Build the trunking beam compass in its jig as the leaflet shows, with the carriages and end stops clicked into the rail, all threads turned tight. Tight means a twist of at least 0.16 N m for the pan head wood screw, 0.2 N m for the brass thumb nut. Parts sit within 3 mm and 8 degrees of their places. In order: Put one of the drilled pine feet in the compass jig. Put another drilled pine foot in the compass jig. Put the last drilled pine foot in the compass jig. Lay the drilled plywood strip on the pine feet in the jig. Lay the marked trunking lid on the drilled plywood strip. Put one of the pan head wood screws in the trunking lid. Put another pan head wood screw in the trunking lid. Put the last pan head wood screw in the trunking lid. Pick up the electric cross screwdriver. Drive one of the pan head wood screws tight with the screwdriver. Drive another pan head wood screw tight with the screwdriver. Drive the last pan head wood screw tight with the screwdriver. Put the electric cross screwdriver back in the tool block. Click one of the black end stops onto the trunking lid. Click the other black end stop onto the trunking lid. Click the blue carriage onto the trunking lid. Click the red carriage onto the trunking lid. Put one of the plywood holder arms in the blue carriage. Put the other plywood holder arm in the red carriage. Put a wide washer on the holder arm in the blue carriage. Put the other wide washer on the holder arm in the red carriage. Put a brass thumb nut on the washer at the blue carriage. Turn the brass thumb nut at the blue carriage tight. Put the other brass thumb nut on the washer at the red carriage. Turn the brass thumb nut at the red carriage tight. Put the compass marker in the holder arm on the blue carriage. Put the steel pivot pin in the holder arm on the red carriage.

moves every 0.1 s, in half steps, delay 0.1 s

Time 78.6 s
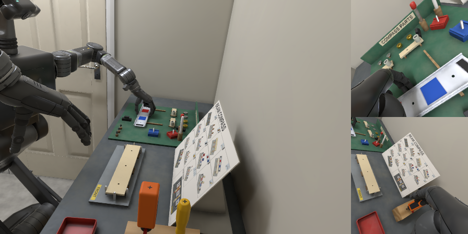C526 R445568350500600500584500554096t515488623i521606624m504606625r487607622l472604602e363562341 L471643552500600501400500505057t515490625i524417626m507418626r490460566l478460560e388578604

Li500505500
Lt500499500i500500499m500501500
Lt501490500i499502500m499505499r500500499l501500499
Lt501482498i499506499m499509498r500500497l501500497
Lt501478497i499510499m499511497
Lm500511497r500500497
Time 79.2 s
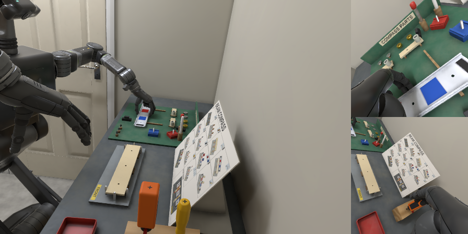C526 R445568350500600500584500554096t515488623i521606624m504606625r487607622l472604602e363562341 L471643552500600501400500505054t515489624i523419625m506420625r490460563l479460557e388578604

L500494500t501479497i499511499m500512497r500500497l500500498
L500490500l501500498
L500476500r500500497l501499498
L500456498r500500497l500499498
L500442482
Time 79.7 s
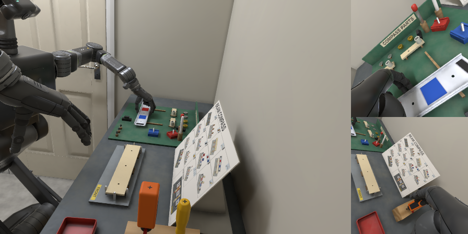C526 R445568351500600500584500554096t515488623i521606624m504606625r487607622l472604602e363562341 L472640552500600500400500505054t515489624i523420625m506420625r490460560l479460554e388578604

L498434456t500479497r500499498l500500498
L498444424
L498468400r499499499l500499498
L500490384
L500498382r499499499
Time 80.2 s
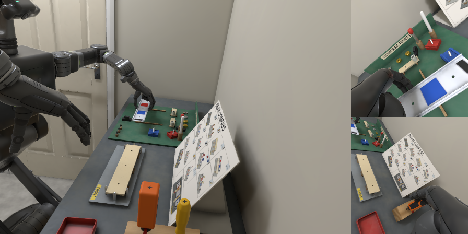C526 R445568350500600500584500554096t515488623i521606624m504606625r487607622l472604602e363562341 L471628533500600501400500505053t515489624i523420625m506420625r490459557l478459552e402578600

L498498382
L498498382e612504438
L498498382r500498499e612498422
L498498386
L496498382
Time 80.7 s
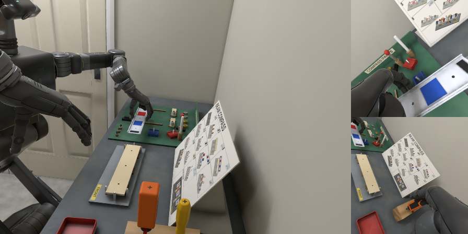C526 R445568350500600500584500554096t515488623i521606624m504606625r487607622l472604602e363562341 L471629506500600501400500505053t514489624i523420625m506420625r490457556l478458551e425579587

L496498384498502500500
L496498384e576500394
L496498386e568496384
L496496384e560498382
L498498386e546502380
